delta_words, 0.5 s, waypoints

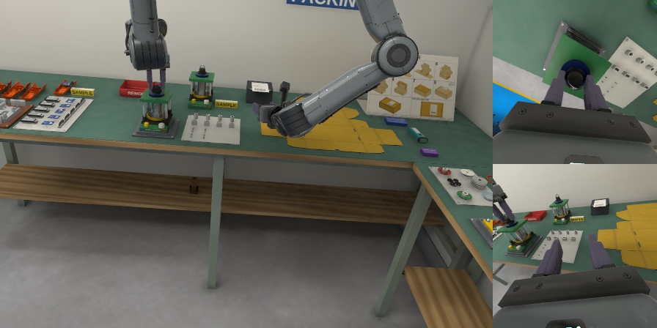R 101 501 1213, -28 21 94, 96 0 28, 48. L -291 531 1411, 0 100 0, 95 0 33, 36. Base. Camera 1501, 4 51 86, 100 -9 0

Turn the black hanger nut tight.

L right 0 ccw 67 close 1
